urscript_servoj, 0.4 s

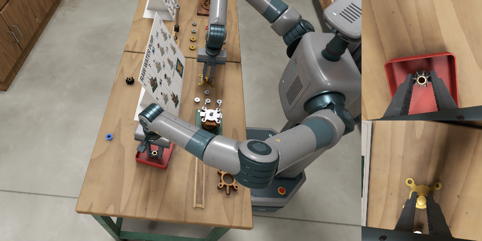R joints 116 35 -114 128 -78 71 0, 464 -146 23, 0 0 -100, -100 6 0, 21. L joints -66 145 56 83 112 -73 -64, 691 283 25, 0 0 -100, 97 -22 0, 37. Torso joints 572. Base. Camera 630 733 944, -4 -56 -83, -100 -2 6
servoj([2.0290, 0.6174, -1.9941, 2.2348, -1.3642, 1.2377, -0.0053]) # right
rq_move(214) # right
servoj([-1.1563, 2.5254, 0.9777, 1.4505, 1.9589, -1.2823, -1.1188]) # left
rq_move(182) # left
set_torso([0.572])
set_base([0.000, 0.000, 0.0000])

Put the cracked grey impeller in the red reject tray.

servoj([2.0281, 0.6175, -1.9947, 2.2344, -1.3646, 1.2375, -0.0052]) # right
rq_move(255) # right
servoj([-1.1564, 2.5249, 0.9791, 1.4498, 1.9599, -1.2845, -1.1283]) # left
rq_move(160) # left
